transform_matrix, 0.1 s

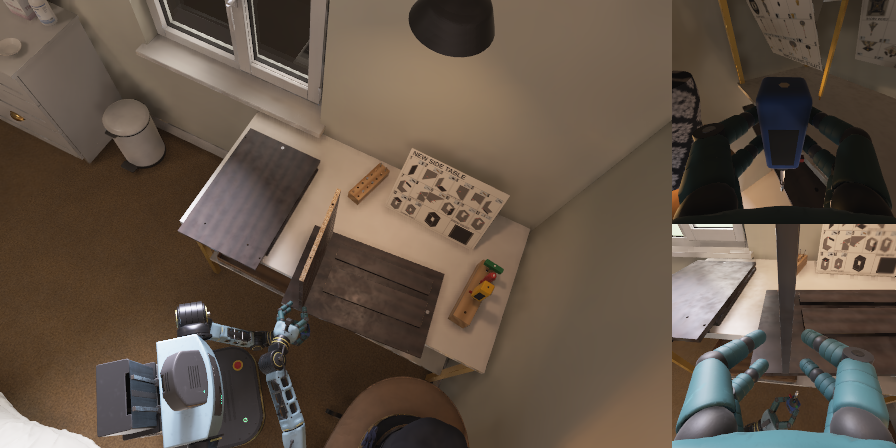R 431 182 887, 49 76 -42, 84 -54 0, 36, tips 18 -26 131, 19 26 131, -19 26 131, -19 -26 131. L 464 179 456, 96 -4 26, 4 100 -1, 34, tips 19 25 131, 19 -26 130, -19 -26 131, -19 24 131. Base. Camera 367 -158 2448, 16 37 -91, 97 -22 8
right matrix: 0.229 0.839 0.494 0.431 0.358 -0.544 0.759 0.182 0.905 0.003 -0.425 0.887; gripper: 0.036; thumb: 0.018 -0.026 0.131; index: 0.019 0.026 0.131; middle: -0.019 0.026 0.131; ring: -0.019 -0.026 0.131
left matrix: 0.261 0.044 0.964 0.464 -0.017 0.999 -0.041 0.179 -0.965 -0.006 0.261 0.456; gripper: 0.034; thumb: 0.019 0.025 0.131; index: 0.019 -0.026 0.130; middle: -0.019 -0.026 0.131; ring: -0.019 0.024 0.131
base: 0.000 0.000 0.000

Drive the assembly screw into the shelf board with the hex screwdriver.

right matrix: 0.229 0.839 0.494 0.431 0.357 -0.544 0.759 0.182 0.906 0.002 -0.424 0.888
left matrix: 0.258 -0.174 0.951 0.477 0.039 0.985 0.169 0.219 -0.965 -0.006 0.260 0.459; gripper: 0.019; thumb: 0.019 -0.013 0.112; index: 0.017 0.028 0.083; middle: -0.021 0.028 0.090; ring: -0.021 -0.029 0.082
